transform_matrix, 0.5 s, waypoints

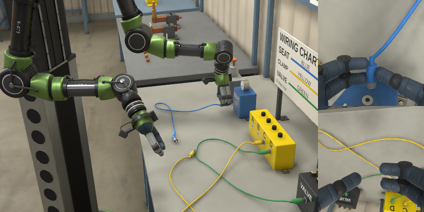R 436 -217 133, 48 1 -88, -45 86 -24, 24, tips 0 -21 130, 12 19 130, -12 20 130. L 504 314 48, 17 -30 -94, -47 81 -35, 7, tips 0 13 128, 12 -12 130, -12 -11 130. Base. Camera 872 -1231 849, -35 82 -45, 93 37 -5
right matrix: -0.758 -0.447 0.476 0.436 -0.505 0.863 0.007 -0.217 -0.414 -0.235 -0.879 0.133; gripper: 0.024; thumb: 0.000 -0.021 0.130; index: 0.012 0.019 0.130; middle: -0.012 0.020 0.130
left matrix: -0.867 -0.467 0.174 0.504 -0.498 0.813 -0.303 0.314 0.000 -0.349 -0.937 0.048; gripper: 0.007; thumb: 0.000 0.013 0.128; index: 0.012 -0.012 0.130; middle: -0.012 -0.011 0.130
base: 0.000 0.000 0.000

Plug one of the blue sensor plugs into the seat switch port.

right matrix: -0.758 -0.447 0.476 0.437 -0.505 0.863 0.007 -0.217 -0.414 -0.235 -0.880 0.132; index: 0.012 0.020 0.130; middle: -0.012 0.019 0.130
left matrix: -0.894 -0.418 0.160 0.517 -0.447 0.839 -0.310 0.320 -0.005 -0.349 -0.937 0.047; gripper: 0.000; thumb: 0.000 0.004 0.123; index: 0.012 -0.003 0.125; middle: -0.012 -0.004 0.126
